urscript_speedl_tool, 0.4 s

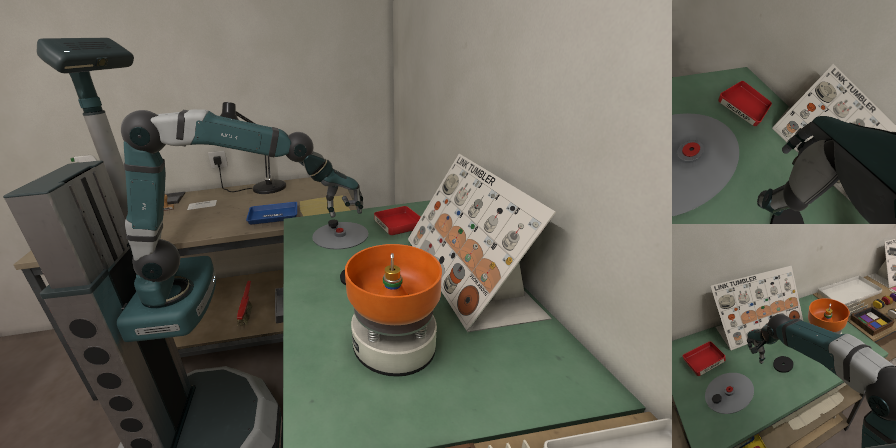R -6 432 960, 0 100 3, 99 0 16, 42, tips 15 8 125, 15 86 126, 7 44 74. Camera 575, -4 44 90, 100 8 0

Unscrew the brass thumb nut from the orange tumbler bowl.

speedl(in_tool([-0.203, 0.013, -0.098, -0.03, 0.06, 0.45]), a=5)
rq_move(145)
set_thumb([0.000, 0.000, 0.000])
set_index([0.000, 0.000, 0.000])
set_middle([0.000, 0.000, 0.000])
